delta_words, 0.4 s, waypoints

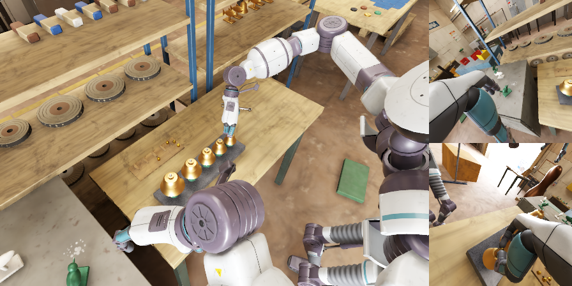R 96 879 788, 2 100 1, -24 2 -97, 0, tips 24 42 133, 28 70 135, 9 56 78. L -90 555 187, 0 100 1, 99 0 -10, 119, tips 21 14 152, 30 -130 154, 6 -130 154. Base. Camera 992, 2 77 64, 100 -3 0

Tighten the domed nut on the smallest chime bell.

R down 1 near 1 tipnear 1 cw 26 tipleft 1 open 1t501509497i501492495m500500500 L left 1 tipaway 0 B500500500
